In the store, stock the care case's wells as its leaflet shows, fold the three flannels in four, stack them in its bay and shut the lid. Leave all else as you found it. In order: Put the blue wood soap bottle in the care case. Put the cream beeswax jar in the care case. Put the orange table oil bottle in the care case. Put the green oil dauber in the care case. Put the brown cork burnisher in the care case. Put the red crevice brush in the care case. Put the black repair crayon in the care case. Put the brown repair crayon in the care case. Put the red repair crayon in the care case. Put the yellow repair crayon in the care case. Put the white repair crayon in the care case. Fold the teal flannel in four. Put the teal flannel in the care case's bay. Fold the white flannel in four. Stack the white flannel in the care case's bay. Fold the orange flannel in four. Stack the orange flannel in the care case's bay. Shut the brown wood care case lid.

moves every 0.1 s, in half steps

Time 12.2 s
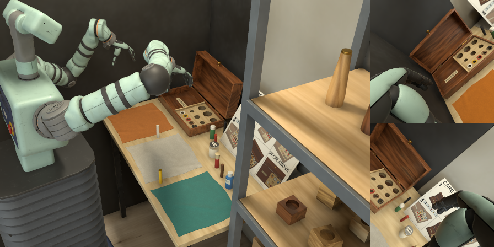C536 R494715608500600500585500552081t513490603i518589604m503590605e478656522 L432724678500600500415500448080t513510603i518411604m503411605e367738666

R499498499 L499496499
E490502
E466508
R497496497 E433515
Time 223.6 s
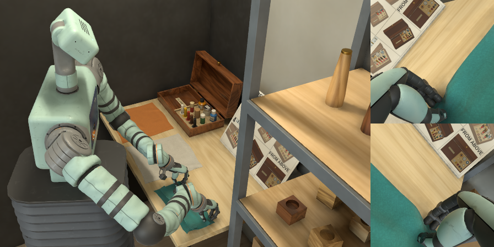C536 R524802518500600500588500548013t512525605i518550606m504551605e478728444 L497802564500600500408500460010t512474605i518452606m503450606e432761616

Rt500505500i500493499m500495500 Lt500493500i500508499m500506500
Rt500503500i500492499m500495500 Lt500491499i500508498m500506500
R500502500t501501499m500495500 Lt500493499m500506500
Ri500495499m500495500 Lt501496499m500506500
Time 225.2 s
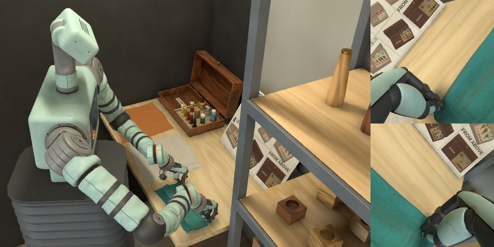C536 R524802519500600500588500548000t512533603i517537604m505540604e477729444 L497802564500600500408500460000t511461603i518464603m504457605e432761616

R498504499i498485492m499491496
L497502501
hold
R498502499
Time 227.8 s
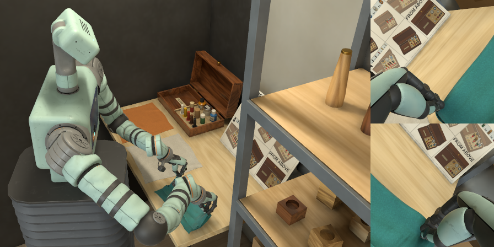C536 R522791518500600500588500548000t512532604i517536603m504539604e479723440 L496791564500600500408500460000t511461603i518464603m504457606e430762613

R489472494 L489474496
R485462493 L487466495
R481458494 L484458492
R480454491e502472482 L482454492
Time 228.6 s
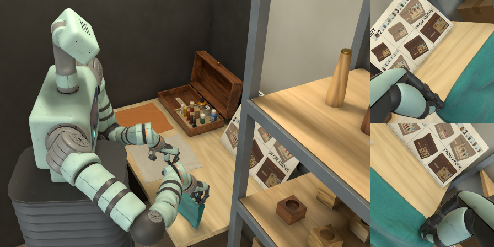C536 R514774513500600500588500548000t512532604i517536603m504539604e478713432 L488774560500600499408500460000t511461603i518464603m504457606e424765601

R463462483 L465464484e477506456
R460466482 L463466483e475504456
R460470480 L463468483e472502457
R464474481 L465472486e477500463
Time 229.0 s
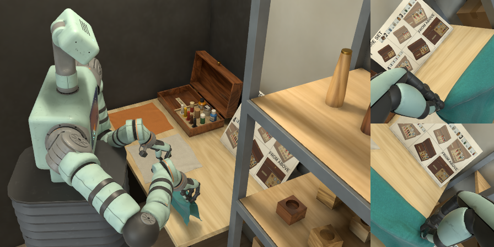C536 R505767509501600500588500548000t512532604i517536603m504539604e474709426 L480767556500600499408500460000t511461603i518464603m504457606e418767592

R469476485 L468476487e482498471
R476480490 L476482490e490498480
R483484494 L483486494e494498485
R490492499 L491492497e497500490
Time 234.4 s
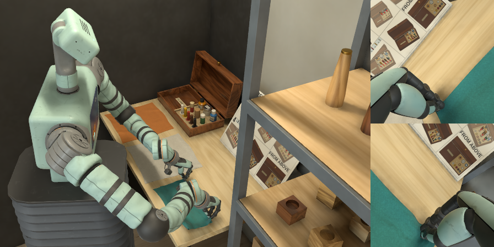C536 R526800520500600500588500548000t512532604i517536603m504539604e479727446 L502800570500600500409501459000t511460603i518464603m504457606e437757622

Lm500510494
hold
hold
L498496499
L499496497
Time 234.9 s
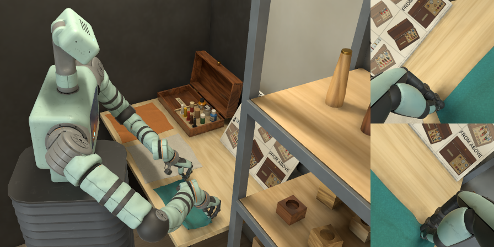C536 R526800520500600500588500548000t512532604i517536603m504539604e479727446 L502800570500600500409500460000t512460603i518464603m506457606e437757622

hold
L498498499
hold
hold
R503498503502504501500 L503498503
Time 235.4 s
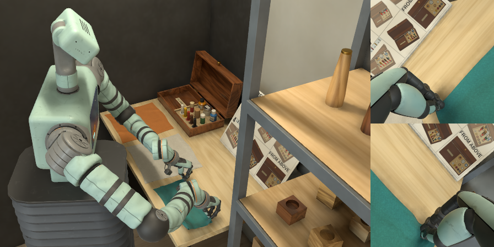C536 R526800520500600500588500548000t512532604i517536603m504539604e479727446 L502800569500600500409500460000t512460603i518464603m506457606e437757621

R510498508502508501500 L508498509
R513498513500510500500 L513498513
R514496515500510500500 L516496514
R518496517500512500500 L518496515
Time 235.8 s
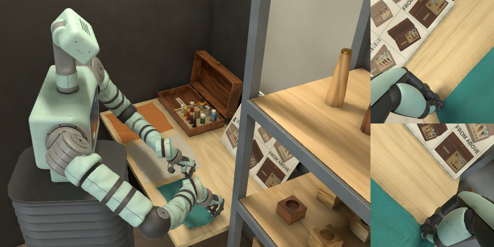C536 R530800523499600500591500541000t512532604i517536603m504539604e480728449 L505800572500600500409500459000t512460603i518464603m506457606e439756623

R518498517501512498500 L518498515
R514498513501510498500 L516498514
R513496511500510500500i498485491 L513496513e515488511
R511496510500508500500 L509496510
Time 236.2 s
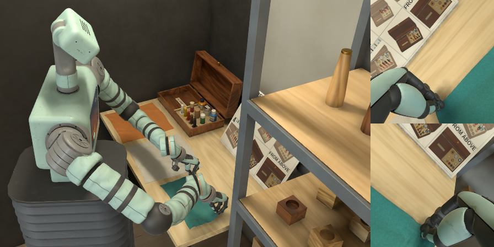C536 R534800526499600501594500534000t512532604i517536603m504539604e481730454 L509800575500600500409500460000t512460603i518464603m506457606e441754625

R508498507501506498500 L506498506
L503498503
hold
hold
hold
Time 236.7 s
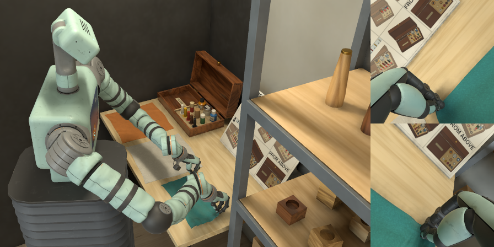C536 R534800527500600501595499532000t512532604i517536603m504539604e481730456 L510800576500600500409500459000t512460603i518464603m506457606e442753625

hold
Rt503522490i498488493m500494496 Lt504481490i498511494m498509495
Rt502509496i500501499m499504499 Lt502496497i499499499m498500498
Rt501493500i501517502m499514500 Lt502513501i500484502m499489500
Rt500487501i501519502m499517501 Lt503520502i501481503m501485500
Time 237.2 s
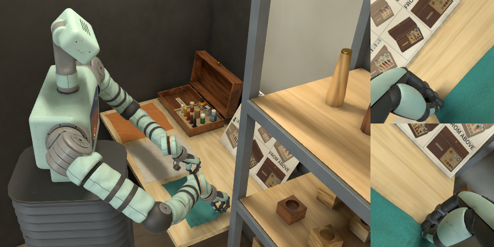C536 R535800527500600501595499532002t513532603i518545605m504547604e481730456 L510800576500600500409500459000t510463602i517458604m503452605e442753625

Rt500485502i501517501m499517501 Lt503520502i501482502
Rt500491501i499510500m500509501 Li500488501m500492500
Lt500505500
hold
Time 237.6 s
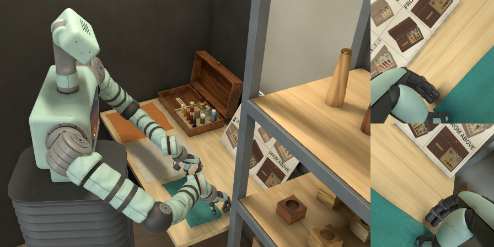C536 R534800527500600501595499532026t513520604i517558605m504559605e481730456 L510800576500600500409500459026t513480604i518442606m504441605e442753625

hold
Rm500499500
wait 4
R497486501 L497488501
R497464501e513480494 L497470501
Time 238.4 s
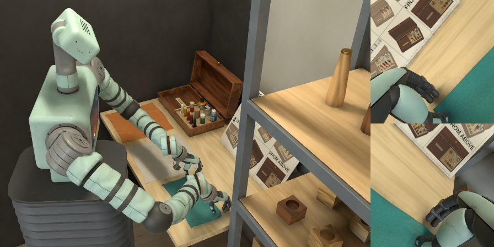C536 R534799527500600501595499532026t513520604i517559605m504558605e482730455 L510799576500600500409501460026t513480604i518442606m504441605e442753625

R490452499499494502500 L499458497499506502500
R477450499499484502500 L501456492499514502500
R465460499500476500500 L502464488500522500500
R456476498500472500500 L502474488500526500500
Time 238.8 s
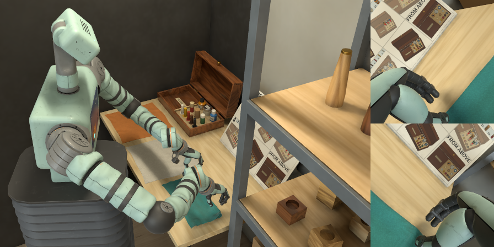C536 R530790527500600501591500542026t513520604i517559605m504558605e483724450 L510791574500600500405500469026t513480604i518442606m504441605e443752627

R452488498500470500500 L502484488500528500500
R454492499500468500500 L503488486498528499500e519474524
R458494500499468502500 L502492488498528499500e519472524
R463494502499468502500 L502494488500528500500
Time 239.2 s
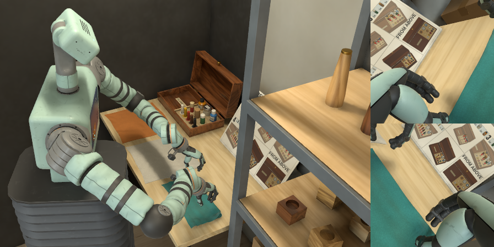C536 R520788527500600500578500562026t513520604i517559605m504558605e482721444 L511789572500600500401500490026t513480604i518442606m504441605e447747632

R467496504500468500500 L503494486500528500500
R470496507500468500500 L503494486500528500500
R474498508500468500500 L503496486500528500500
R478500509500468500500 L505496485498528499500
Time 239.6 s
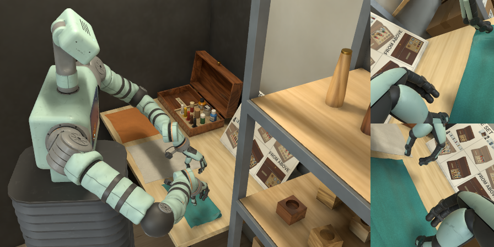C536 R514788528500600500561500579026t513520604i517559605m504558605e483717443 L512788568500600500401500511026t513480604i518442606m504441605e450742635

R480500508500468500500 L505496485498528499500
R480500510499468502500 L505498485500528500500
R480500510499468502500 L504498482500528500500
R482500511500468500500e525462525 L504500482499528502500
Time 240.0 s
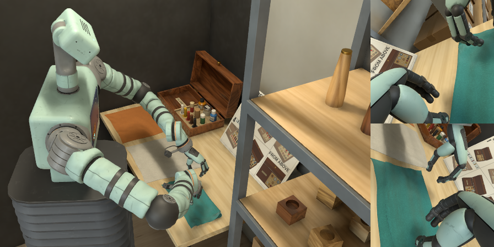C536 R510789530500600499539501592026t513520604i517559605m504558605e487712445 L513789565500600500405500533026t513480604i518442606m504441605e453739637

R483500511500468500500e527458532 L506500481497528501500
R483500511499468502500 L506500481498528499500
R483500511499468502500 L504500482500528500500
R483502513500468500500 L504502482500528500500
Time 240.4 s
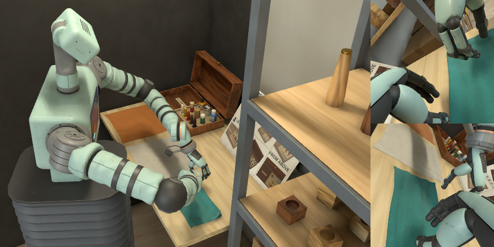C536 R507790533499600499516501599026t513520604i517559605m504558605e492702453 L515789561500600500415500552026t513480604i518442606m504441605e458735636

R487502513500468500500 L506502481500528500500
R487502513500468500500 L507502479500528500500
R483500513500468500500 L507500479498528499500
R482500511500468500500 L505502479500528500500
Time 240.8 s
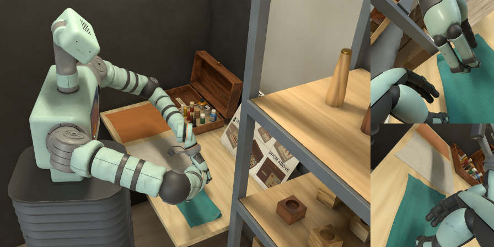C536 R504791536499600499491501600026t513520604i517559605m504558605e493703457 L517791556500600500428500570026t513480604i518442606m504441605e463731634

R483500511502468501500 L505502479500528500500
R483502511502468501500 L505502479500528500500
R485502512501470498500 L505502480500526500500e527478482
R488500511501474498500 L505502485498524499500
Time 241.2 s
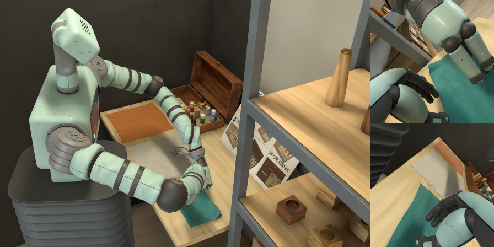C536 R501792538500600500468500595026t513520604i517559605m504558605e492710458 L518792552500600500444500583026t513480604i518442606m504441605e468727631

R489500509500478500500 L505500487498520499500
R492500506500484500500 L502498488500514500500
R494498504500490500500 L500498494500510500500
hold
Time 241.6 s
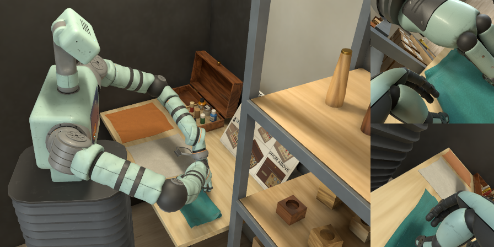C536 R500792540500600500456500590026t513520604i517559605m504558605e492713460 L520792550500600499455500589026t513480604i518442606m504441605e471725628

R496498499500498500500
L498496499
hold
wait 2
R499498497
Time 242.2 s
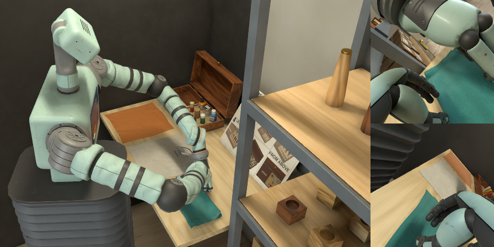C536 R500792540499600500455500589026t513520604i517559605m504558605e492713460 L520792550500600499455500589026t513480604i518442606m504441605e471725628

hold
hold
hold
R498502499 L498504499
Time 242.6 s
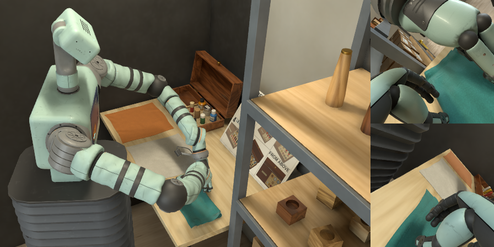C536 R500792539499600500455500589026t513520604i517559605m504558605e491713460 L520792550500600499455500589026t513480604i518442606m504441605e471725628

R498510499 L496512499
R497518501 L497518497502500501500
R496522501 L499522497
R496522501499500497500e499512510 L499522497
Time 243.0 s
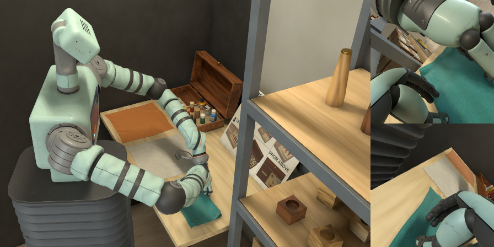C536 R499797540499600500455500589026t513520604i517559605m504558605e490716461 L520797549499600500455499589026t513480604i518442606m504441605e471728626

R498522499e498512512 L499522497
R498516499e496514507 L499516497501500498500
R497510501e496510505 L499508497
L496504499
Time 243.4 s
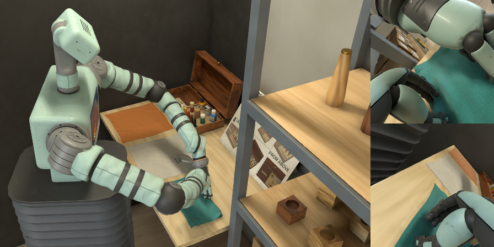C536 R499801540500600499455501589026t513520604i517559605m504558605e490718463 L520801549500600500455500589026t513480604i518442606m504441605e470730624

R498498499
hold
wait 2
R498498499 L498500499
R498500499 L498502499
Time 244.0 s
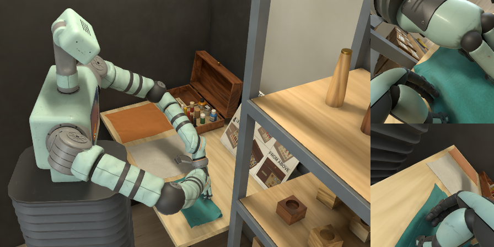C536 R499801540500600499455501589026t513520604i517559605m504558605e490718463 L520802549500600500455500589026t513480604i518442606m504441605e470730624

L498502499
R498500499 L498502499
hold
R498500499 L497502501
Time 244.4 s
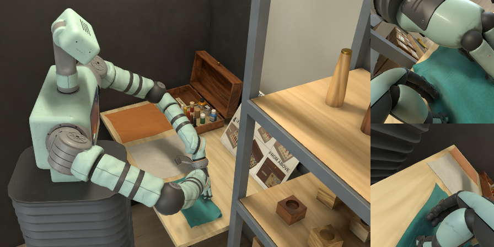C536 R499802540500600499455501589026t513520604i517559605m504558605e490719463 L520802549500600500455500589026t513480604i518442606m504441605e470731624

hold
hold
Rt500502500i500498500m500497500 Lt500497500i500504500m500503500
Rt500505500i500496500m500495500 Lt500495500i500506500m500505500
R498500499m500495500 Lt500495500
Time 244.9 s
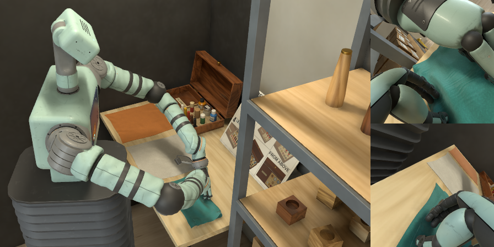C536 R499802540500600500455501589023t513521604i517557605m504556605e490719463 L520802549500600500455500589022t513479604i518444606m504443605e470731624

R498502499t500504500i500496500m500495500 Lt500495500i500507500m500505500
Rt500504500i500496500m500495500 L497500501t500496500i500507500m500505500
Rt500504500i501496500m500495500 Lt500495500i500507500m500505500
Rt500504500i501496500m500495500 Lt500495500i500508499m500505500
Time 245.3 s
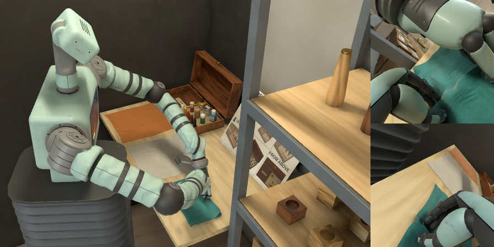C536 R499802540500600500455500589014t513525605i517552605m504551605e490719463 L520802549500600500455500589013t512475605i518450606m504449605e470731624

Rt500505500i500496500m500495500 Lt500494500i500509499m500505500
Rt500505500i500496500m500495500 Lt501494500i500509499m500505500
Rt500505500i500496500m500495500 Lt501493499i500508498m500506500
Rt500506500i500496501m500495500 Lt501495499i500506498m500506499
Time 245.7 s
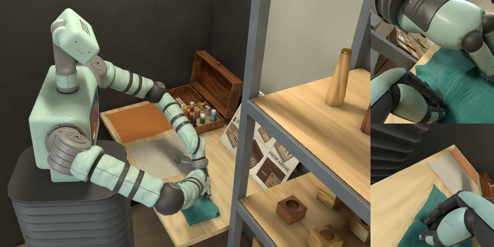C536 R499802540500600500455501589005t512528605i518547605m504546606e490719463 L520802549500600500455500589004t512472605i518457606m504454606e470730624

Rt500506500i500496501m500494500 Lt501497499m500506499
Rt500508499i500495499m500494499 Lm500507499
Rt500503499i500493498m500494499 Lt501496499i499502499m500505499
Rt501511497m500496498 Lt502485496i498506498m500504497
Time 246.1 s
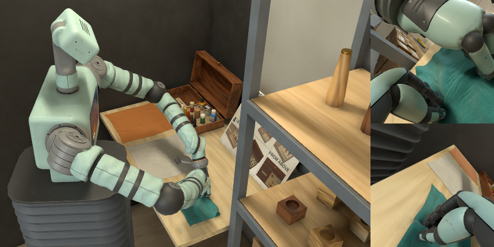C536 R499802540500600500455501589002t512529606i518544606m503542606e490719463 L520802549500600500455500589002t512473605i518459605m503458607e470730624

Rt502521492i499488495m501493496 Lt503475491i498512495m500507495
R500502500t503531486i498482491m501491494 Lt504468486i498517492m501509494
Rt504532485i497481491m501490494 L500500500i498517491m501510494
Li499517491m501511494
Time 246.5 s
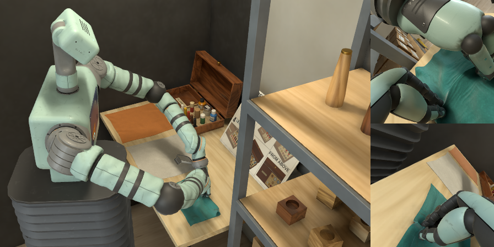C536 R500802540500600499455501589000t512531605i518542605m504542606e490719463 L520802549500600500455500589000t512471605i517460605m504457606e470730624

hold
R496502499t504532485 Lt504469486
Rm502490495 L497502501i498517491
Ri498483491 Lm497510495
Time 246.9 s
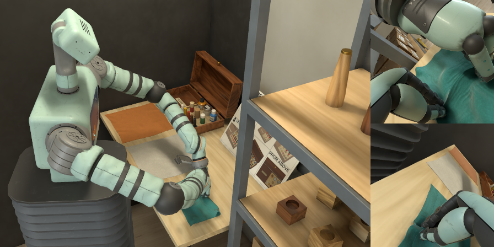C536 R500802540500600499455501589000t511531605i518541605m502542605e490719463 L520802549500600500455500589000t512471605i517460605m507458605e470730624

hold
Ri498482491m503489494
R499504497
Lt504469485
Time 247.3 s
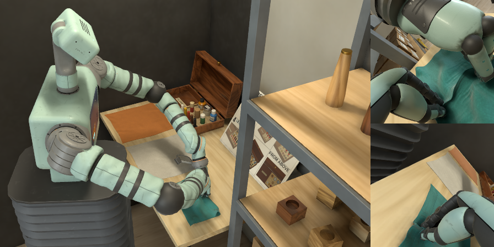C536 R500802540501600500455501589000t511531605i518540605m503542606e490719463 L520802549500600500455500589000t512471605i518460605m504458605e470730624

hold
hold
Rt506532485
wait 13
R497496497 L500492500
R497484497 L500482500
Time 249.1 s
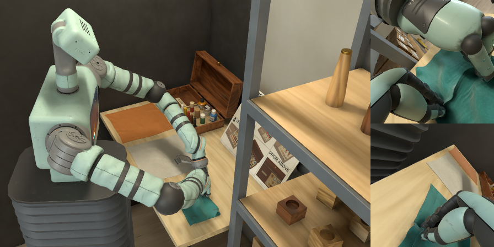C536 R500801540500600500455501589000t510531605i517540605m503542606e490719463 L520801549500600500455500589000t513471605i518460605m504458605e470730624

R496472499 L499470502
R494462500 L499462502
R494460498 L499458502
R496460499502500501500 L499458502
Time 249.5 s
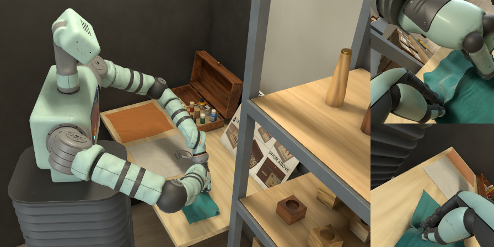C536 R499795539501600500455501589000t509531605i517539605m503542606e491714461 L520794549500600500455500589000t513471605i518460605m504458605e471727627

R496470499 L500468500500498500500
R496480499499500502500 L500478500
R496488499
hold
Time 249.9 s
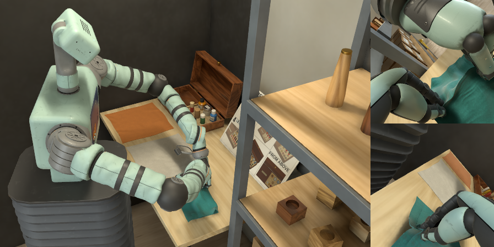C536 R499790539500600500455500589000t509531605i517539605m503542606e492711460 L520790549500600500454500589000t513471605i518460605m504458605e472724628

hold
hold
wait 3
R499486496 L503484497
R501472492 L504468493
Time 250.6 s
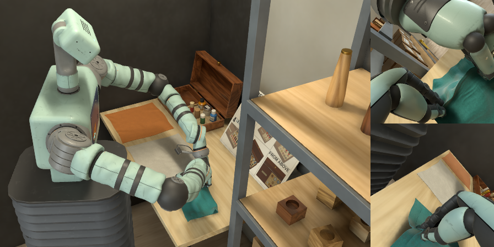C536 R500788539500600500455500589000t509531605i517539605m503542606e492710459 L520788548500600500454500589000t513471605i518460605m504458605e472724628

R505460487e505470487 L504458489
R505452485e504464482 L505452487501502498500
R506448481e501466477 L508446484
R508448477500500500500e498468474 L510444478
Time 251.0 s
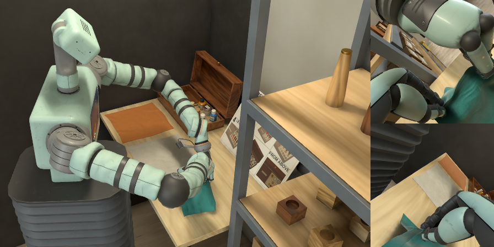C536 R501778535500600500455500589000t509531605i517539605m503542606e493703455 L522778545500600500455500589000t513471605i518460605m504458605e475719628

R511448474e496470473 L511446474
R512450472e494470473 L512448472
R511456474 L511454474
R508462477 L510460476
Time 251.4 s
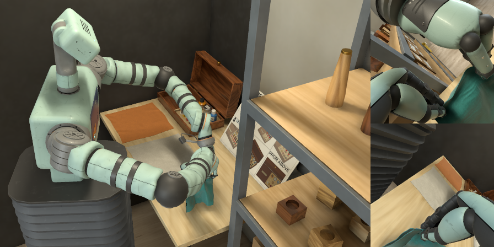C536 R504768530500600500455500589000t509531605i517539605m503542606e492696449 L524768539500600501455500589000t513471605i518460605m504458605e479713624

R506470481 L508468482
R505478487 L506476489
R502486494 L502486494
R498494499
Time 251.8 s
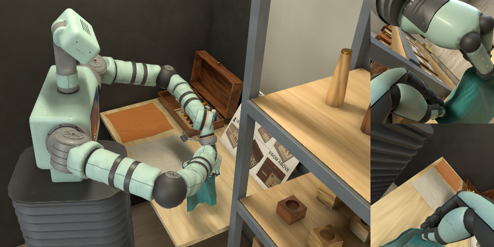C536 R506764527500600500455500589000t509531605i517539605m503542606e491693446 L526764537500600501455500589000t513471605i518460605m504458605e481711621

hold
hold
hold
hold
